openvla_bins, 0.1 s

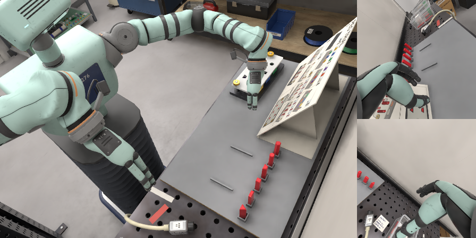R -90 100 540, 17 61 77, 75 43 -51, 81, tips 13 -10 103, 18 89 104, 3 89 105. L 252 -61 938, 17 60 78, 16 -80 58, 33, tips 12 -16 105, 18 -62 105, 3 -62 106. Base. Camera 866, -18 -61 -78

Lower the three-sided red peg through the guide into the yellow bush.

128 128 128 128 128 128 255 128 128 128 128 128 128 128 128 128 123 141 116 126 120 117 106 128 128 128 128 128 128 128 128 128 128 128 128
